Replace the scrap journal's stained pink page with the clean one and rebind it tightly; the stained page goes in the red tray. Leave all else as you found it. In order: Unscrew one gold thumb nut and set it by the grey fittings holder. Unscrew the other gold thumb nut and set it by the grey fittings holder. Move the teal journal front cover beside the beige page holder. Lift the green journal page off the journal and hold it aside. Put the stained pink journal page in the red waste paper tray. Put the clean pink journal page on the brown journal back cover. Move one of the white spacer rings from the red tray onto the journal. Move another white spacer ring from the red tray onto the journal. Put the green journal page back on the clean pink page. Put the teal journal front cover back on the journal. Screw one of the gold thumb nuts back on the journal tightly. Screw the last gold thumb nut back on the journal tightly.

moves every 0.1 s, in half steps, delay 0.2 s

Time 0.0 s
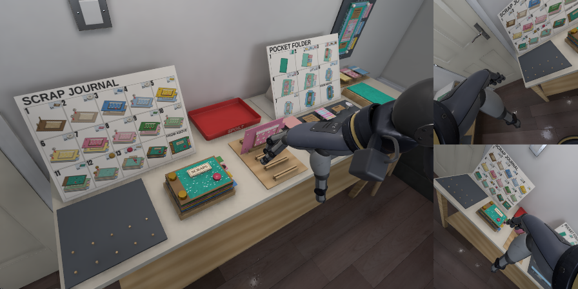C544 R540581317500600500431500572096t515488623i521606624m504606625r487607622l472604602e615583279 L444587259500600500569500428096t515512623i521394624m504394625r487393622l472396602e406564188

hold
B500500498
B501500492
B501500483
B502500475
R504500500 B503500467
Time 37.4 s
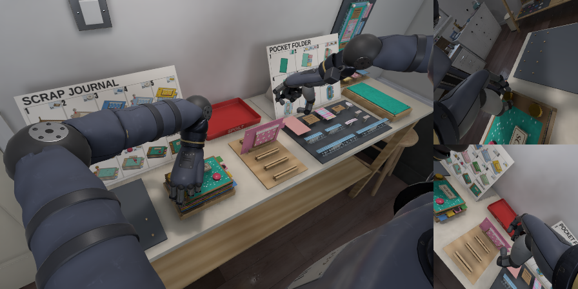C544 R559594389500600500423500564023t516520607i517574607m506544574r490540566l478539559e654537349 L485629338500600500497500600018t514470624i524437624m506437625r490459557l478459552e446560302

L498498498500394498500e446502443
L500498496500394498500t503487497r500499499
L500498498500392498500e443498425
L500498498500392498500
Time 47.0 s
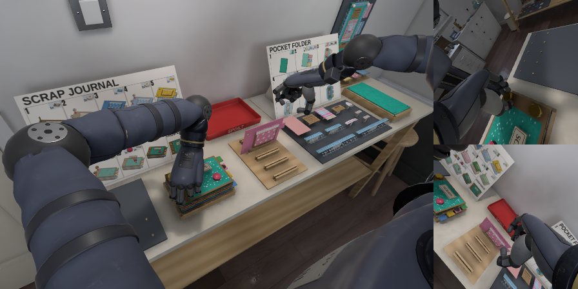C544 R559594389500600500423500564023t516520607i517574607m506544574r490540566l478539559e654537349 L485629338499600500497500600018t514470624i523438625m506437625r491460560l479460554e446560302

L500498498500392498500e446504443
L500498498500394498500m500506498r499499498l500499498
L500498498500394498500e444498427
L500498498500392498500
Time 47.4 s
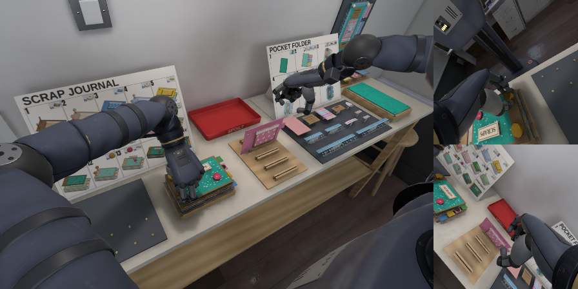C544 R559594389500600500423500564023t516520607i517574607m506544574r490540566l478539559e654537349 L485629338499600500428499569018t514470624i524438625m506437625r490459557l479459552e436561291

L500498500500392500500r500498499e452484416
L500498500502394500500
L500498500502396498500e471466426
L500498500502400498500
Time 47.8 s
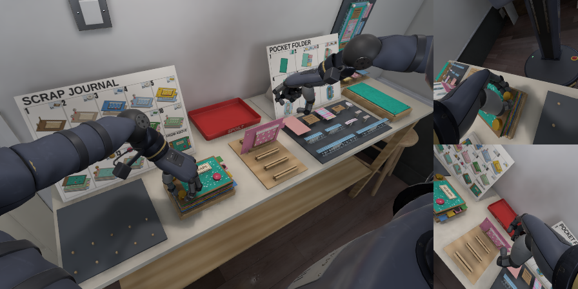C544 R559594389500600500423500564023t516520607i517574607m506544574r490540566l478539559e654537349 L485629338499600500400499498017t515469624i524437625m506437625r490457556l478459551e426558275

L502498500502412498500
L502498500502438498500e506444481
L502498500500462498500
L500498502500472500500
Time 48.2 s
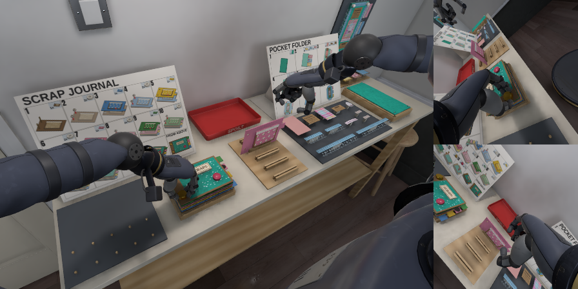C544 R559594389500600500423500564023t516520607i517574607m506544574r490540566l478539559e654537349 L485629338500600500420500440017t515469624i524437625m506437625r490457556l478459551e425547266

L500498500500474502500
L500498500500474500500t502488497i499506498
L500498500500474500500e536436520
L500498500500476500500e543432525
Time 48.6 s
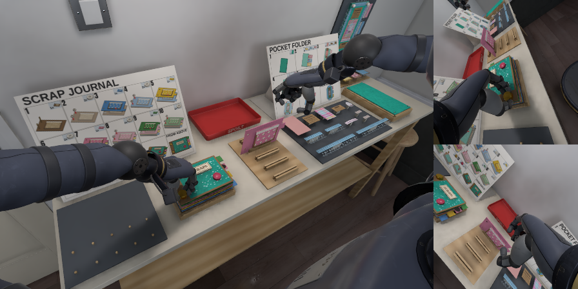C544 R559594389500600500423500564023t516520607i517574607m506544574r490540566l478539559e654537349 L485629338500600500433500426017t515469624i524437625m506437625r490457556l478459551e428538267

L500498498500474500500e529458514
L502500496498466500500e485522488
L500500498498456500500e453576472
L498500502500450500500e451592474
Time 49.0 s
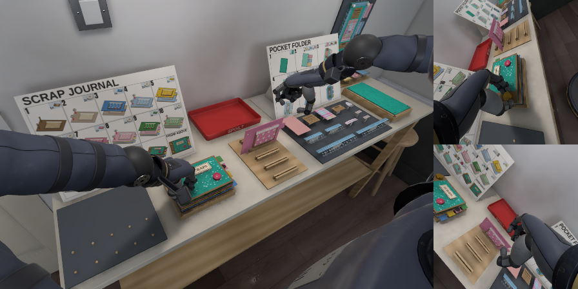C544 R559594389500600500423500564023t516520607i517574607m506544574r490540566l478539559e654537349 L486629338500600499450499414017t515469624i524438625m506437625r490457556l478459551e432531269

L498500502502450500500e464586484
L500500502502438500500e481576504
L500498502500416500500
L498498500500402500500
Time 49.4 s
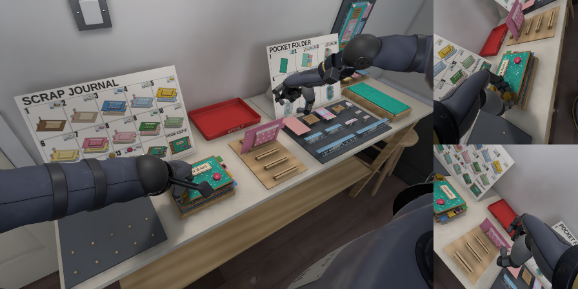C544 R559594389500600500423500564023t516520607i517574607m506544574r490540566l478539559e654537349 L485629338500600500487500401017t516469624i524437625m506437625r490457556l478459551e425549266

L500498502500396500500
L500500500500394502500e549510599
L500502500500394502500e562496600
L500500500500394502500
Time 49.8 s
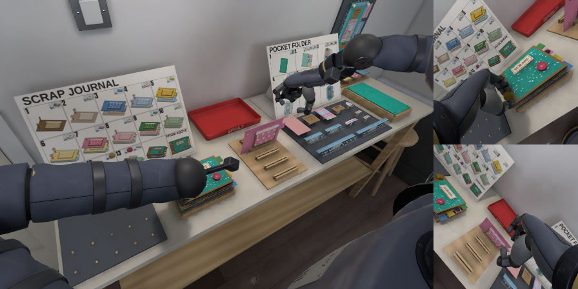C544 R559594389500600500423500564023t516520607i517574607m506544574r490540566l478539559e654537349 L485628338501600500558500418017t516469624i524438625m506437625r490457556l478459551e431554282

L500500500498394502500e565502578
L500502500498396500500e563482564
L498500500498396500500e568452553
L498496498498416500500e552458535
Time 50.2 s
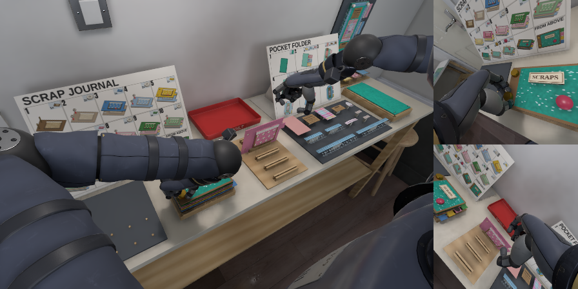C544 R559594389500600500423500564023t516520607i517574607m506544574r490540566l478539559e654537349 L485628338500600501598500481017t516469624i524438625m506437625r490457556l478459551e444553298

L498492498498456500500
L498492498498488500500
Lt499488497i498506498m501505498
hold
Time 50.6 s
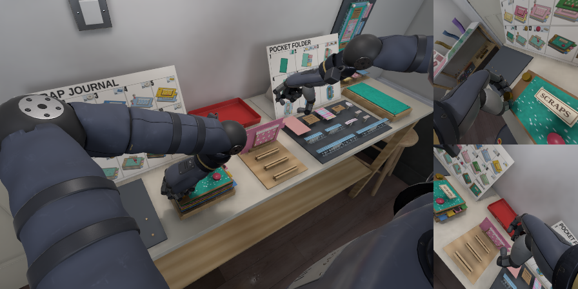C544 R559594389500600500423500564023t516520607i517574607m506544574r490540566l478539559e654537349 L485627338500600501598500520017t516470624i524438625m506437625r490457556l478459551e450548302

hold
L502496500
L500492500
L496486500500508500500
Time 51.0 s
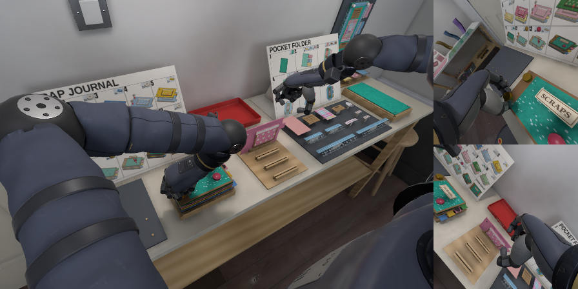C544 R559594389500600500423500564023t516520607i517574607m506544574r490540566l478539559e654537349 L485627338500600500598500519017t514470624i523438625m507437625r490457556l478459551e450548302

L492482499500518500500
L486484500500538500500
L480490502500556500500
L474496501500570500500e458478451
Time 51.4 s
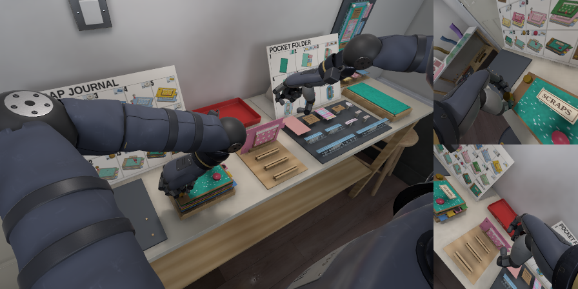C544 R559594389500600500423500564023t516520607i517574607m506544574r490540566l478539559e654537349 L483624338500600500600500505017t514470624i523438625m507437625r490457556l478459551e448545300

L470500500500580500500t502488496m499505498e451478438
L468500500500586500500e443484423
L468500500500586500500e440496412
L468500500500586500500e439502402
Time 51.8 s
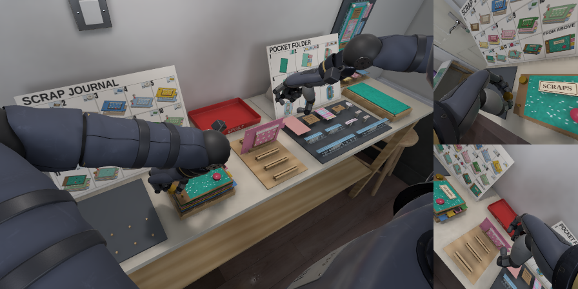C544 R559594389500600500423500564023t516520607i517574607m506544574r490540566l478539559e654537349 L477624339500600500587500450017t515469624i523438625m506437625r490457556l478459551e438541287

L468502500500586500500e444506395
L470500500500586498500e449520391
L470500500500586498500e454534394
L468504502502580500500e470528416
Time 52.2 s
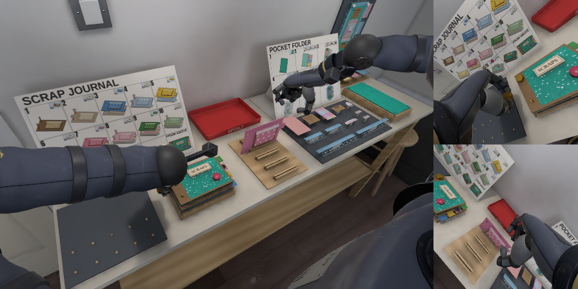C544 R559594389500600500423500564023t516520607i517574607m506544574r490540566l478539559e654537349 L471624339500600499540499408017t515469624i523438625m506437625r490457556l478459551e426543265

L466510502502572500500e485508440
L461524503500560498500e489516460
L457542505500544498500e487538474
L457560503502526498500e486556482
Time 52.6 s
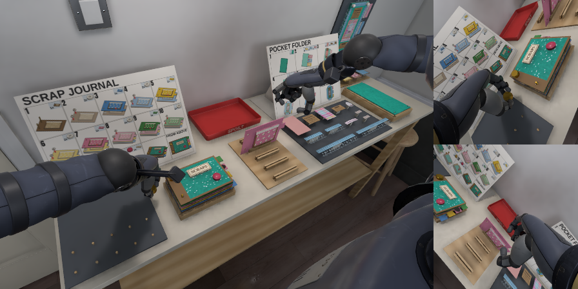C544 R559594389500600500423500564023t516520607i517574607m506544574r490540566l478539559e654537349 L464626339499600500487499401017t515469624i523438625m506437625r490457556l478459551e422547252

L460568501502512500500e487566488
L470560500e492552497
L482544500
L492524501
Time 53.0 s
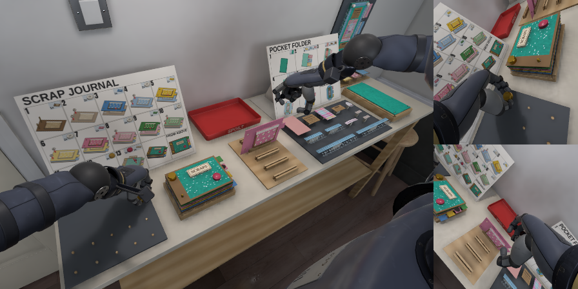C544 R559594389500600500423500564023t516520607i517574607m506544574r490540566l478539559e654537349 L455640339500600500475500403017t515469624i523438625m506437625r490457556l478459551e419558250

L498512500
Lt500489497
hold
L500500500
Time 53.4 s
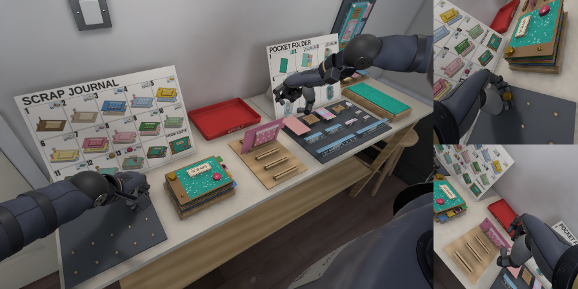C544 R559594389500600500423500564023t516520607i517574607m506544574r490540566l478539559e654537349 L455643340500600500475500403017t515469624i523438625m506437625r490457556l478459551e419560250

hold
Lt501490498i500505498
Lt500496499i500502499m500502499
Lt500501500i500499500m500499500
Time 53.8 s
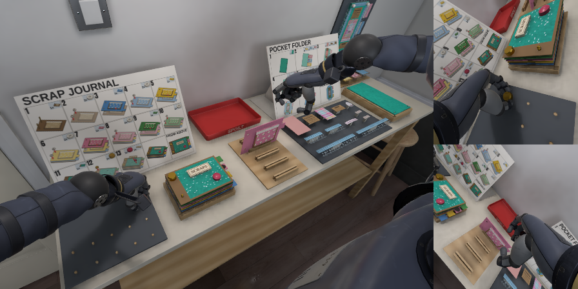C544 R559594389500600500423500564023t516520607i517574607m506544574r490540566l478539559e654537349 L454643340500600500475500403017t515470624i523438625m506437625r490457556l478459551e419560250

Lt500502500i499498500m500498500
Lt500503500i499497500m500497500
Lt500503500i500496500m500496500
Lt500509500i501490501m500490500r500502504l500500502
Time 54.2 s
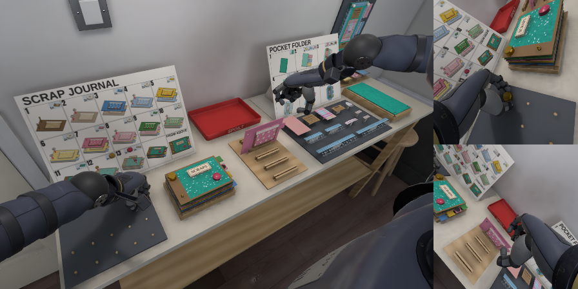C544 R559594389500600500423500564023t516520607i517574607m506544574r490540566l478539559e654537349 L454643340500600500475500403022t514472624i522436624m506435625r490457556l478459551e419560250

Ll500501503
Lr500502507l501502506
Li500497500l500502505
Lt501501500r500501504l500500503
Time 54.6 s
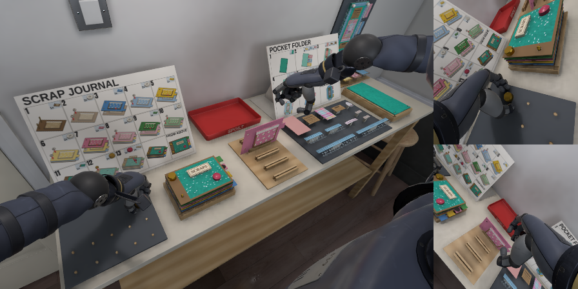C544 R559594389500600500423500564023t516520607i517574607m506544574r490540566l478539559e654537349 L455643340500600500475500403040t514480624i523426625m506425625r490459560l478460554e419560250

Li500499500r500500502l500500502
Lr500500502
L500498500r500500502
L500494500l500500501
L502484500500504500500
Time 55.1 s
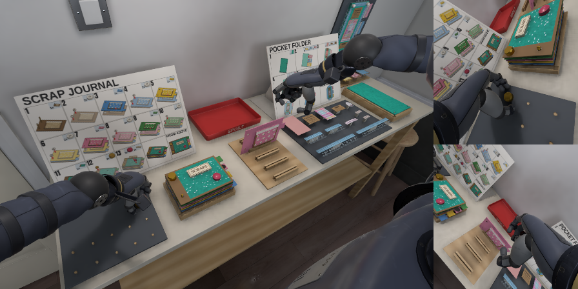C544 R559594389500600500423500564023t516520607i517574607m506544574r490540566l478539559e654537349 L454643340500600500475500403041t515481624i523425625m506425625r490460565l478461558e419560250

L502476500500510500500e500496496
L504468502500524500500e499502492
L507462505498540500500e500502500
L511460507498556500500e499516506
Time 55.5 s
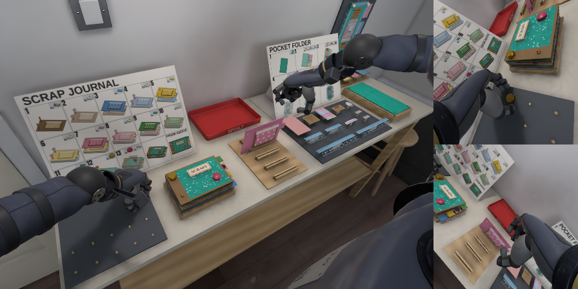C544 R559594389500600500423500564023t516520607i517574607m506544574r490540566l478539559e654537349 L455638340500600500467500406042t515481624i523425625m506425625r490460566l478461559e419560249

L515462510500568500500e500524516
L517464510500576500500
L519460512500580500500
L521464513500582498500
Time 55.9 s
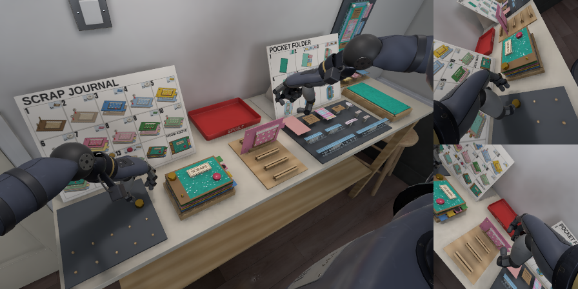C544 R559594389500600500423500564023t516520607i517574607m506544574r490540566l478539559e654537349 L458630342499600500428499431042t515481624i523425625m506425625r490460566l478461559e419563253

L523470513500584498500e519504575
L524480515500586500500
L526488517500584502500
L530496518500584502500
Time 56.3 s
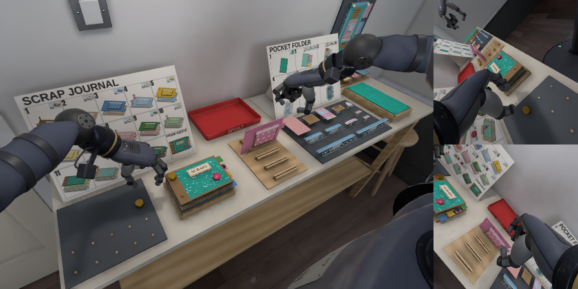C544 R559594389500600500423500564023t516520607i517574607m506544574r490540566l478539559e654537349 L462624345500600501401500486042t515481624i523425625m506425625r490460566l478461559e423565268

L530498520500584500500e550500591
L530500520498584500500e558492590
L528500517498584502500e562486584
L528500517500584502500e564488574
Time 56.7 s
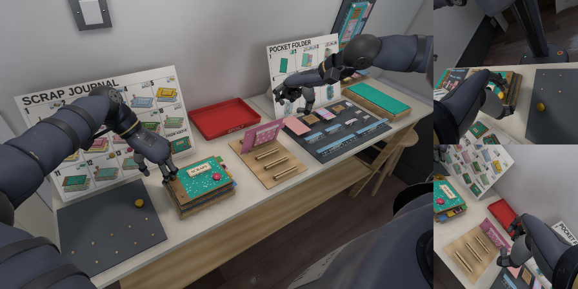C544 R559594389500600500423500564023t516520607i517574607m506544574r490540566l478539559e654537349 L469623349501600500411500546042t515481624i523425625m506425625r490460566l478461559e433566288

L528500517500584502500e566494570
L524502515500582502500e560498556
L519504510500582500500e551494542
L511506505500580500500e542496535
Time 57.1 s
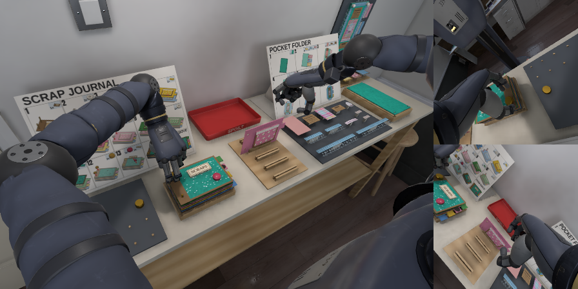C544 R559594389500600500423500564023t516520607i517574607m506544574r490540566l478539559e654537349 L475623352500600500454500589042t515481624i523425625m506425625r490460566l478461559e447564302

L505506505500574502500e532492522
L502506502500558502500
L500506500500540500500
L500502500500522500500
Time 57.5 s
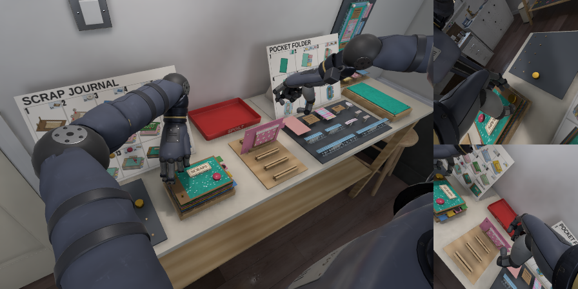C544 R559594389500600500423500564023t516520607i517574607m506544574r490540566l478539559e654537349 L476624353500600500506500600042t515481624i523425625m506425625r490460566l478461559e454563308

hold
hold
L500500500500500500500
hold
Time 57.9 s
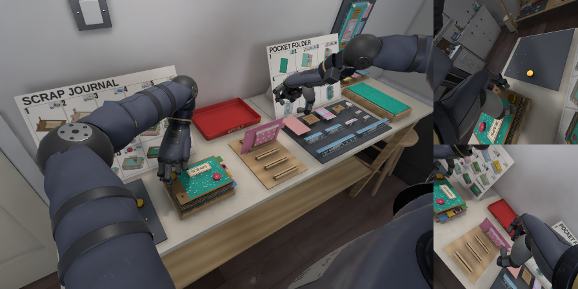C544 R559594389500600500423500564023t516520607i517574607m506544574r490540566l478539559e654537349 L476625353500600500516500599042t515481624i523425625m506425625r490460566l478461559e454563308

hold
L500514500t500492500i500508500m500508500
L502526500t500488500i500512500m500512500
L502524500t500489500i500512500m500512500
L500514500t500499500i500502500m500501500
L500506500t501492498i500504499m500503499r500500499l501500499
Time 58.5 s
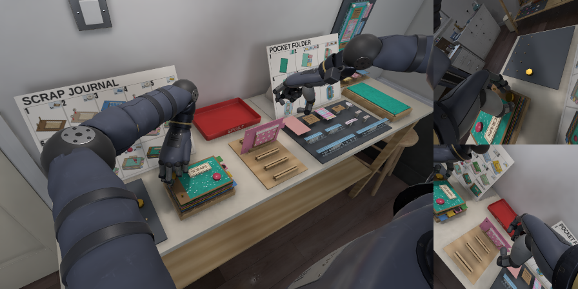C544 R559594389500600500423500564023t516520607i517574607m506544574r490540566l478539559e654537349 L476629353500600500516500599021t515472624i523435626m506435625r490460566l478461559e454565308

Lt502482494i499508497m500507497r500500497l501500497
Lt502475491i498512496m500512495
Li498512496r500500497
Lt502476492i498513496m499511496r500500497l500500498
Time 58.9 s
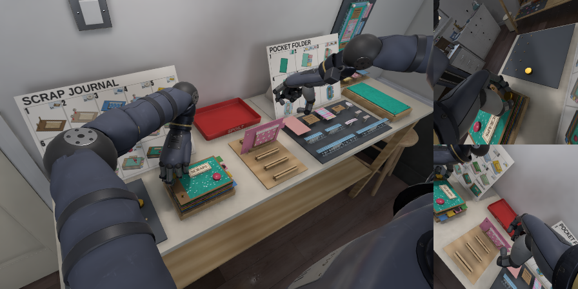C544 R559594389500600500423500564023t516520607i517574607m506544574r490540566l478539559e654537349 L476629354500600500516500599017t516469623i524437625m506437624r490460563l479460557e455565309

Ll500500498
Lt502476491r500500497l500499498
L500500498500498500500r500500497l501499498
L500500498500490500500
L500500498500480500500r500499498l500499498
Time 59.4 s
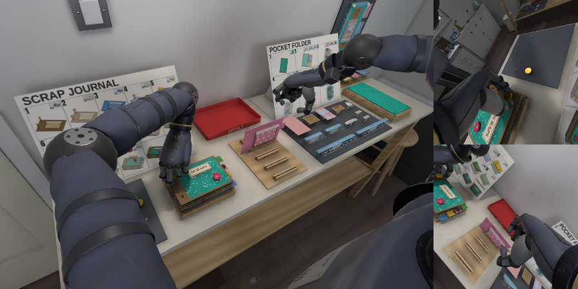C544 R559594389500600500423500564023t516520607i517574607m506544574r490540566l478539559e654537349 L476629354500600500516500599017t515469624i523437625m505438625r490460560l479460554e454565309

L500500500500468500500e496502498
L500502500500456500500
L500502500500440500500r499499499l500499499
L500500500500424498500e469510476
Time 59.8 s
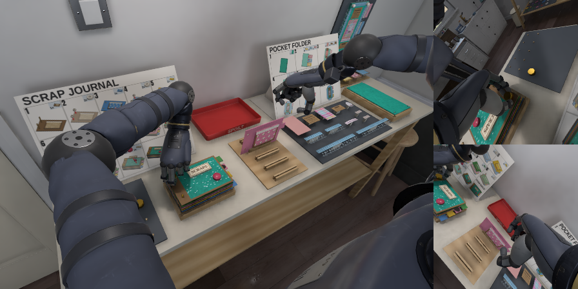C544 R559594389500600500423500564023t516520607i517574607m506544574r490540566l478539559e654537349 L476629354499600500498500600017t514469624i524437625m505437625r491459558l479459552e453566308

L500502498502408498500
L500502498502396500500t504477491r500499499e441506451
L500502500500392500500
L502502500500390498500e432502427
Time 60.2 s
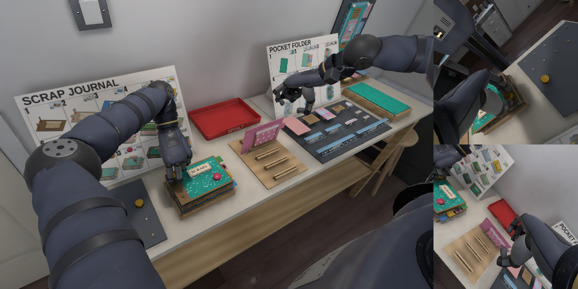C544 R559594389500600500423500564023t516520607i517574607m506544574r490540566l478539559e654537349 L476629353499600500442499581016t514469624i524438625m505437625r490459557l478458551e445568301

L502502500502388498500
L500500500502388498500e436492414
L500502500502390498500
L500502500500392500500e459468423
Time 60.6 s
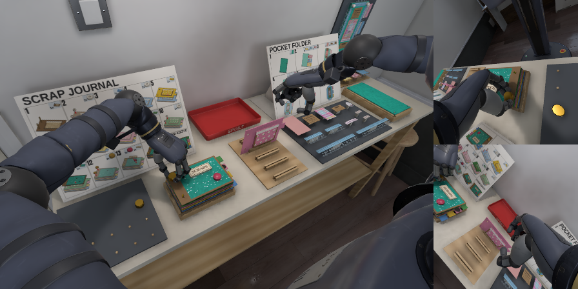C544 R559594389500600500423500564023t516520607i517574607m506544574r490540566l478539559e654537349 L476629353499600500401499514017t515469624i524438625m505438625r490458556l478458551e431568284

L502500500500404498500
L502502502502418498500e487444460
L500502502502428500500
L500500502500436500500
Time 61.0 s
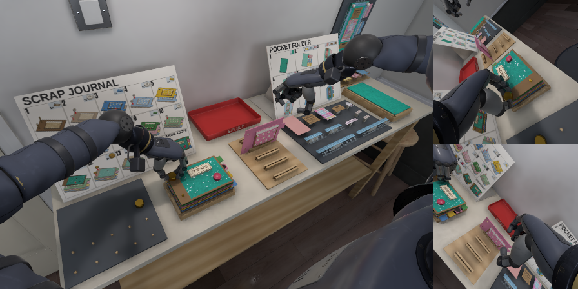C544 R559594389500600500423500564023t516520607i517574607m506544574r490540566l478539559e654537349 L476629353500600500418500443017t515469623i524438625m505438625r490458556l478458551e425559271

L500500502500444500500e517434506
L500502500500448500500e517446508
L500502500500450500500e506484503
L502502500500444500500e489532495
